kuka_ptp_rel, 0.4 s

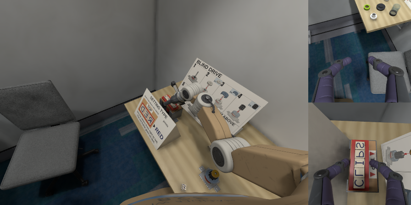R joints 25 0 5 73 -19 -64 90, 567 -245 102, 54 13 -83, 25 -97 1, 46, tips 0 -32 146, 0 31 146. L joints 32 43 1 65 26 -91 132, 389 744 246, -1 61 -79, 100 1 -1, 37, tips 0 27 146, 0 -27 146. Torso joints 628. Base. Head -15 49. Camera 91 -18 695, 63 -17 -76, -26 -97 0

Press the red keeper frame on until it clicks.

R: PTP_REL {A1 0.03, A2 -0.17, A3 0.22, A4 0.73, A5 -0.23, A6 -0.78, A7 0.07}
R: GRIP(46.5)
L: GRIP(36.6)
